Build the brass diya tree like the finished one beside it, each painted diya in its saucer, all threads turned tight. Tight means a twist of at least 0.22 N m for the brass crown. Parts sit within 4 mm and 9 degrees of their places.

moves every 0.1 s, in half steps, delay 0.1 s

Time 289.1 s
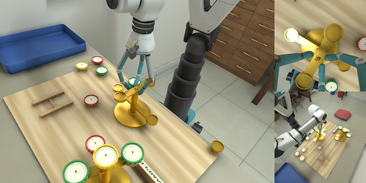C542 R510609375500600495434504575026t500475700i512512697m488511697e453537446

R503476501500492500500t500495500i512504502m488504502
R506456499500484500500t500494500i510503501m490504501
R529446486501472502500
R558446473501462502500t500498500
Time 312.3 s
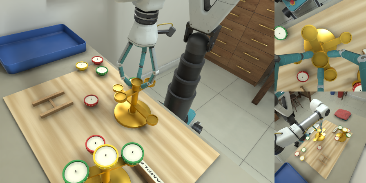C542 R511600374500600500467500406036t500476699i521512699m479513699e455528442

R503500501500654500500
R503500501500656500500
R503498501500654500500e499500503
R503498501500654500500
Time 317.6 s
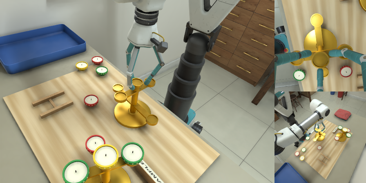C542 R511601374500600500401500484046t500470699i525515699m475514699e455529442

R503498501500348500500
R503498501500348500500
R503498501500348500500t500502500i499499500m502499500
R502498499500348500500t500504500i497498500m504498500
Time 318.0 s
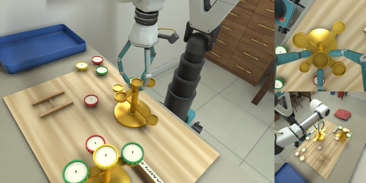C542 R511601374500600500452500412046t500470699i525515699m475514699e455528442

R502498499500354500500t500504500m504498500
R503498501500388500500t500504500i497498500m504498500
R504498500500436500500t500501500i499500500m501499500
R504498500500510500500t500504499i494497499m507497498
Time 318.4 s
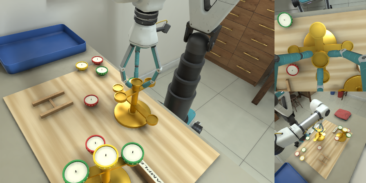C542 R511601374500600500517500401039t500474699i523513699m477513700e455528442

R504498500500576500500t500508498i489493497m513494496e497496504
R503498501500622500500t500510497i487492496m515493495
R503498501501644502500t500508498i490495497m511493497
R503496501501652502500t500506499i492498498m508493498
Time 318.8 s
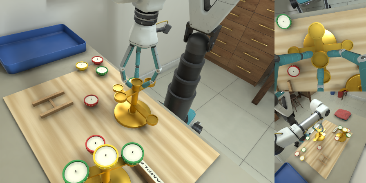C542 R511601374500600500496500400036t500475699i521511699m479513699e455528442

R503498501500654500500
R503498501500654500500i491498498m508492497
R503498501500654500500
R503498501500654500500
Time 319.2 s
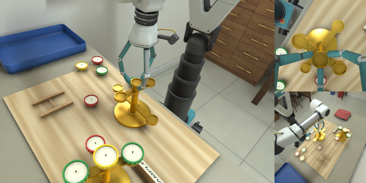C542 R511601374500600500425500434037t500476699i522512699m478513699e455528442

R503498501500656500500e497498506
R503498501500656500500
R503498501500656500500
R504498500500654500500
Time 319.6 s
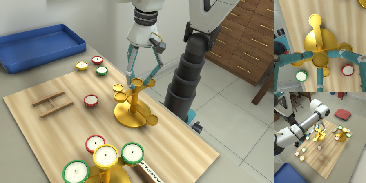C542 R511601374501600500401501511037t500475699i522512699m478512699e454529442

R504498500501654502500
R503498501501654502500
R504498500500656500500
R503498501500656500500e499498503
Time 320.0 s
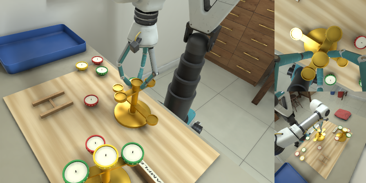C542 R511601374500600500440500580037t500475699i522512699m478512699e455529442

R504498503500656500500
R503498501500654500500m509495497
R504498500500654500500
R503498501500654500500
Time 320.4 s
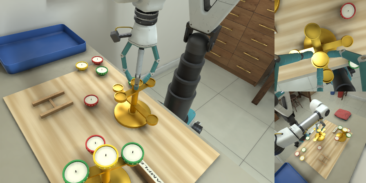C542 R511601374500600500529500596037t500475699i522512699m479512699e455529442

R504498500500656500500
R504498500500656500500
R504498500500656500500e500500500
R503498501500654500500
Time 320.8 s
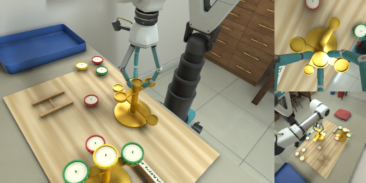C542 R511601374500600499590500543037t500475699i522512699m479513699e455530442

R503498501500654500500t500506498m507494498
R503498501502654499500
R503498501502648499500
R503498501500610500500
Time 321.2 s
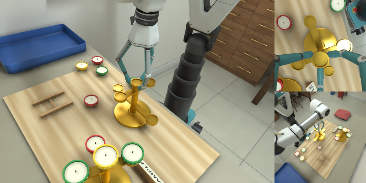C542 R511601374500600500596500473037t500475699i521512699m479513699e455530442

R504498500500566500500
hold
hold
hold
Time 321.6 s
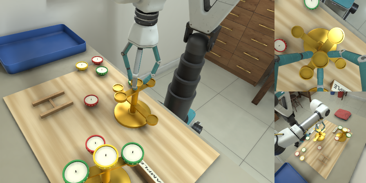C542 R511601374500600500573500432037t500475699i521513699m479512699e455530442

hold
R503496501500492500500t500505499i494497498m506495498
R503496501500480500500t500502500i498499500m502498500
R503496501500442500500t500499500i501500500m500501500
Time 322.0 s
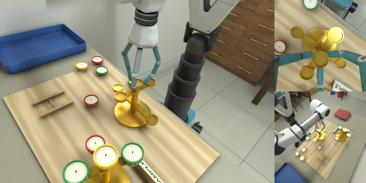C542 R511601374500600500573500432037t500475699i521512699m478512699e455530442

R503498501500404500500t500499500i501500500m499501500
R503498501500372500500t500498500i502501500m499501500e499492503
R503498501498356501500i502501500m498501500
R503498501498350501500
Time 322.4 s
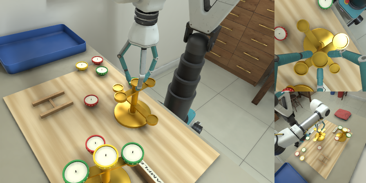C542 R511601374500600500594500466040t500473699i522513699m477513699e455530442

R503498501498348501500t500499500i502501500
R503498501500348500500t500499500m499501500
R503498501500348500500t500499500
R503498501500348500500i501500500
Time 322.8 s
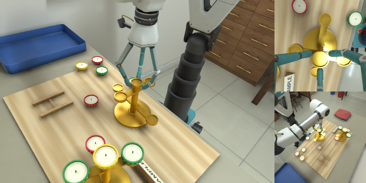C542 R511601374500600500590500544044t500472699i525515699m475514699e455529442

R503498501500348500500t500499500
R503498501498348501500
R503498501498348501500e499494503
R504498500498348501500
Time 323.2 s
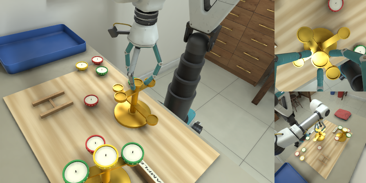C542 R511601374500600500530500596046t500471699i525515699m475514699e455530442

R503498501500348500500
R503498501500348500500
R502498499500348500500
R503498501500348500500
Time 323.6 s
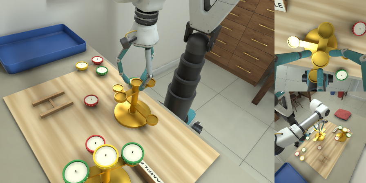C542 R511601374500600500451500587046t500471699i525515699m475514699e455529442

R503498501500348500500
R503498501500348500500
R503498501500348500500e497494504
R503498501500348500500
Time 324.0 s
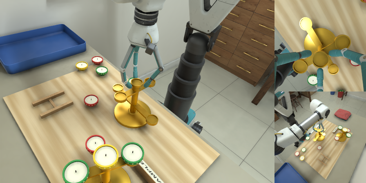C542 R511601374501600500403500524046t500471699i525515699m475514699e455529442

R504496500500348500500
R504496498500348500500
R504496498500348500500
R502498499500348500500
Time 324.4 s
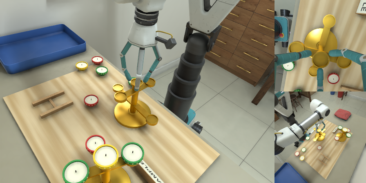C542 R511601374500600501416501446046t500471699i525515699m475514699e455528442

R503498501500348500500t500502500i498499500m502499500
R503498501500348500500t500504500i496498500m504498500
R503498501500356500500t500504500m504498500e499496503
R503498501500388500500t500504500i496498500m504498500
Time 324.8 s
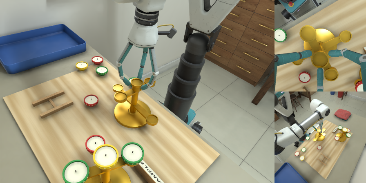C542 R511601374500600500481500402042t500472699i524514699m476513699e455529442

R503498501500436500500t500504500i496498500m500501500
R503498501500508500500t500501500i499499500m502500500
R503498501500572500500t500516495i480487493m522488492
R503498501500616500500t500529489i465478483m539478482
